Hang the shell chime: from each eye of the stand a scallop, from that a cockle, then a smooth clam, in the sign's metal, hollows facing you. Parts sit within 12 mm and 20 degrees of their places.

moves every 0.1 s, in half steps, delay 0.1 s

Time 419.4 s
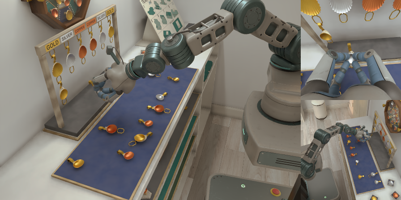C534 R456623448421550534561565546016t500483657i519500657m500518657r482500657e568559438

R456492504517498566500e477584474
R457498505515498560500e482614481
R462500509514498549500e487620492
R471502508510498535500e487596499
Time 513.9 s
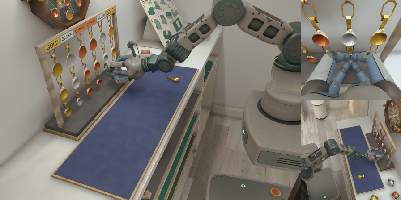C534 R460636502412534533548568555012t500484656i515500655m500514655r485500656e565562468

R503512500
R504512499
R504512499
R503508498
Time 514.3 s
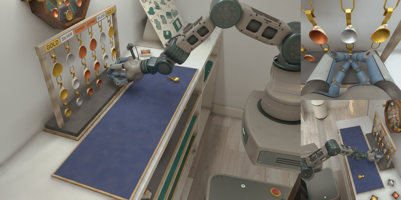C534 R460639502412534534548568555012t500484656i515500655m500514655r485500656e564564468

hold
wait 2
Rt500503498i495500497m500494497r506500496
Rt500499500i500500499m500500499r500500499
Rt500494501i506500502m500507502r494500501
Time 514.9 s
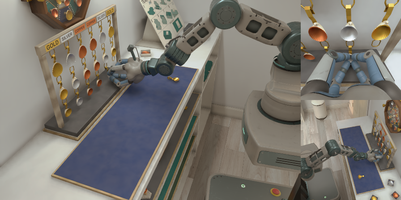C534 R460640502412534533548568555012t500484656i515500655m500514655r485500656e564565468

Rt500493502i508500503m500509503r492500502
Rt500493502i509500503m500510503r491500502
Ri505500501m500506501r495500501
Rt500499500m500502500
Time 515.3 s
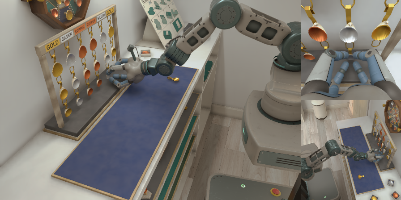C534 R460640502412534533548568555027t500477658i523500657m500523658r477500657e564564468

R504498499t500494500i506500500m500507500r494500500
R514494495497500500500i506500500m500506500r494500500
R531488493495500493500
R554478494490498482500
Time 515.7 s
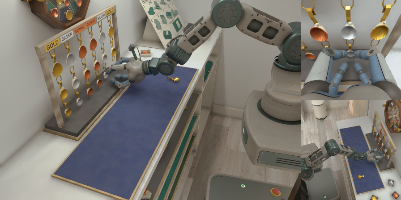C534 R463639501413536533549568554039t500471658i529500657m500529658r471500657e566562468

R580472500484498470500e573424507
R606472512477500460500e591416512
R621476516474500452500e591422515
R624482521472498449500
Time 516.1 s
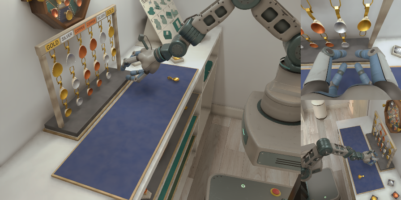C534 R481634502423558527563562547041t500470658i530500657m500530658r470500657e579549469

R624490523471498447500
R624496528471500445500
R622504527471500445500
R617516528471500445500
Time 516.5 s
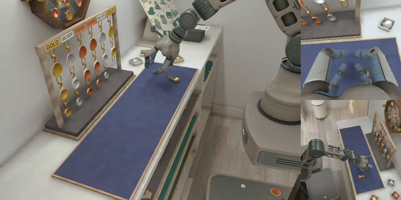C534 R508634507451586513583542536041t500470658i530500657m500530658r470500657e593538473

R603526526473500448500
R576536522477502457500e480522538
R549538514484502470500e474526533
R525534507492500481500e479520519
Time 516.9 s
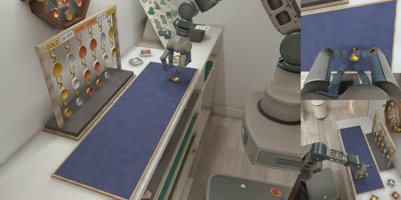C534 R528640512482598497594518530041t500470658i530500657m500530658r470500657e593538481

R508524501
hold
hold
R500500500
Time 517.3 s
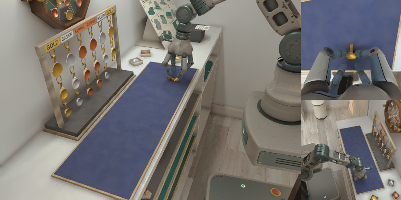C534 R530644512487599495594514530041t500470658i530500657m500530658r470500657e590541483

hold
hold
R500510500500502500500t500506500i496500500m500495500r505500500
R502520499i495500500
R502524499500502500500t500506500m500495500
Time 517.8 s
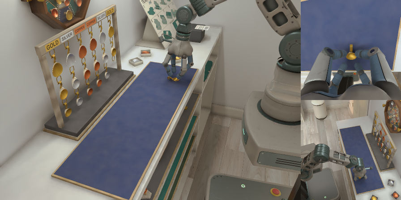C534 R530646512487599495595514530036t500473658i528500657m500528658r472500657e590542484

R502522499500502500500i495500500m500495500r505500500
R500516500t500504499i496500499m500495499r504500499
R500510500t500501500i498500500m500498500r502500500
Ri499500500r501500500
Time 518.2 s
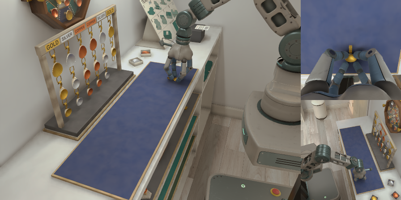C534 R531650512487599495595514529025t500478657i523500657m500522657r477500657e589543484

Rt500499500
Ri496500500m500495500r504500500
hold
Ri496500500m500495500r504500500
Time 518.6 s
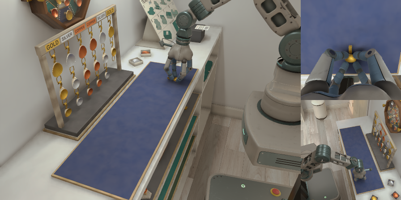C534 R531650512487599495595514529024t500478657i522500657m500521658r479500657e589543485

Ri501500500m500496500r504500500
Rt500502499i497500498m500497498r502500498
Rt500505498i494500497m500494497r505500497
Ri492500497m500494497r505500497
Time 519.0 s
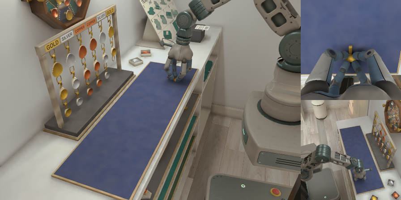C534 R531650512487599495595514529017t500479657i519500656m500515656r483500656e589543484

Rt500502499i496500499m500498499r502500499
Rt500501500m500498499
Rt500501500i498500499m500497499r503500499
Rt500502499i497500498m500496498r504500498
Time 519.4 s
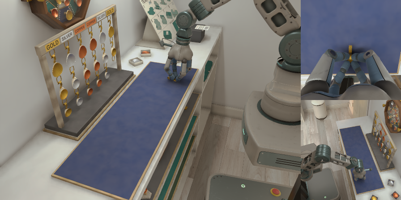C534 R531650512487599495595514529013t500482656i515500655m500514656r484500655e589543484

hold
R498498501i496500498
R498492501i497500498
R496482501
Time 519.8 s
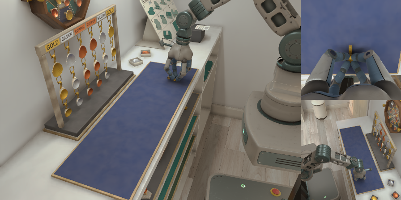C534 R530649512487599495595514529013t500482655i515500655m500513655r485500655e589543484

R491474501501500502500
R474464501506500513500i497500499
R456460499513498525500
R434460500519498538500
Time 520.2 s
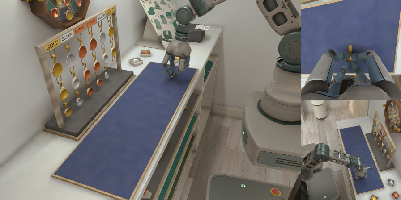C534 R526643512481598498594519529013t500482655i515500655m500513655r485500655e590541483

R413468502526498548500
R405476503528498551500i496500498m500496498r505500498
R403484504529498553500t500503499i494500497m500494497r506500497e495518479
R400492504529498553500t500504498m500493496r507500496e480534485
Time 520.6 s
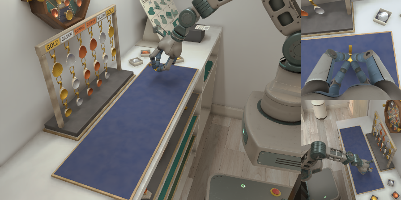C534 R505636513446582516581546538013t500482656i515500655m500513655r485500655e592540477

R399496505531498554500
R395502507532498553500i493500497
R399510509530498550500r507500497
R415510508524498542500
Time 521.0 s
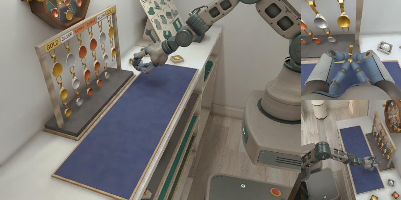C534 R482636515420552530559563550013t500482655i515500655m500513655r485500655e582551477

R437510507520500532500
R457510508514502520500
R473510507507500510500
R488506504503500505500
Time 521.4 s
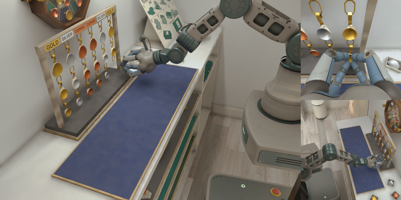C534 R471637516413536534549566557013t500482655i515500655m500513655r485500655e573560477

R497502502
hold
hold
hold
R495498503504498499500
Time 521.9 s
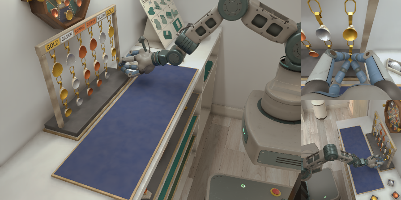C534 R471637517413534534548566557013t500482655i515500655m500513655r485500655e573561477

R492496506508494497500
R490496507509492496500
R489496505510492498500
R487498506
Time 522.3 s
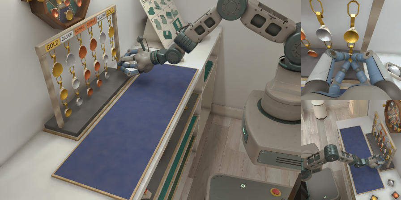C534 R469636518412534533547562563013t500482655i515500655m500513655r485500655e573561479

R485502506
R485506506
R486508505
R495510503
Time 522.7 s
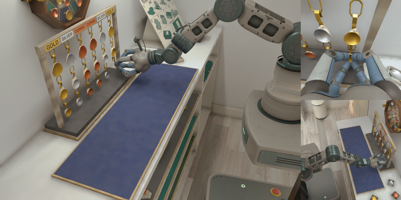C534 R466637519411534532546561564013t500482655i515500655m500513655r485500655e571563480

R503512500
R505514497
R503512498
R502508499
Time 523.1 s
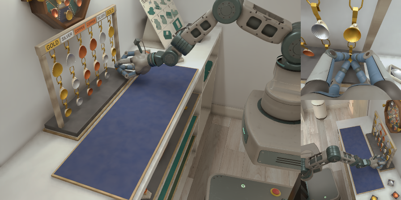C534 R466640519411534532546561564013t500482655i515500655m500513655r485500655e569565481

hold
hold
hold
hold
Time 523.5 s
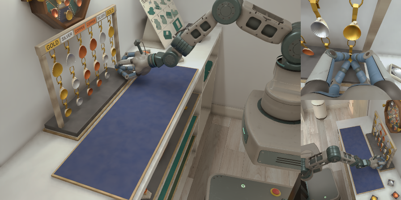C534 R466640519411534532546561564013t500482655i515500655m500513655r485500655e569565481

hold
Rt500504499i494500497m500494497r506500497
R502498499t500501500i499500499m500500499r501500499
R512494496t500497501i506500501m500507501r494500501
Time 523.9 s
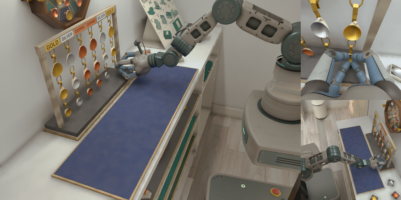C534 R466640519411534532546561564013t500482656i515500655m500513655r485500655e569565481

R523490491t500495501i509500502m500510502r491500502
R539482485t500495502i509500503m500511503r491500503e534478486
R552474481t500497501i505500502m500506502r495500502
R572458474
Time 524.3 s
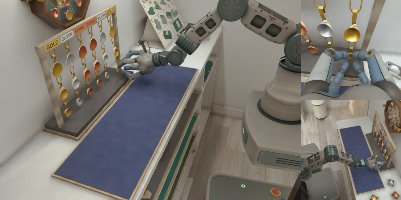C534 R473638517411534532546561564026t500477657i522500657m500522657r477500657e573562479

R583442469i501500500
R586434467
R580432468
R565442474
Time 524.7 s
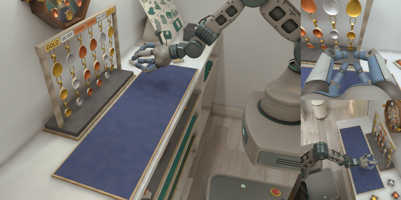C534 R490625510411533532546561564028t500476657i524500658m500524657r477500658e588549473

R546456482
R528472491
R515484494
hold
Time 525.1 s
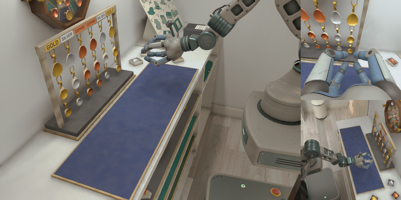C534 R499617507411534532546561564028t500476657i524500658m500524657r477500658e599540468

R502498499
hold
hold
hold
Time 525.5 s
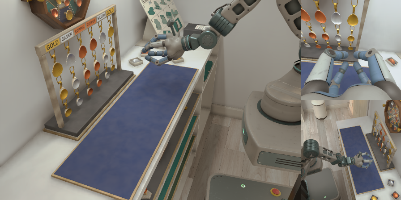C534 R500616507411534532546561564028t500476657i524500658m500524657r477500658e600539468

hold
hold
hold
hold
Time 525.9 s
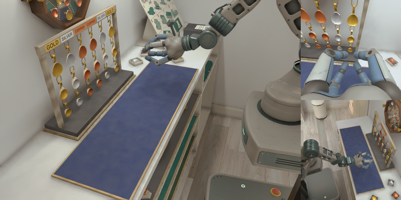C534 R500616507411534532546561564028t500476657i524500658m500524657r477500658e600539468

hold
hold
hold
hold
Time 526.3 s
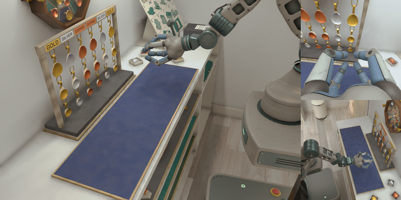C534 R500616507411534532546561564028t500476657i524500658m500524657r477500658e600539468

hold
hold
hold
hold
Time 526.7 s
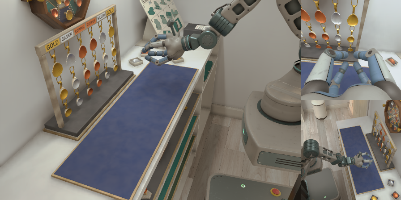C534 R500616507411534532546561564028t500476657i524500658m500524657r477500658e600539468

done
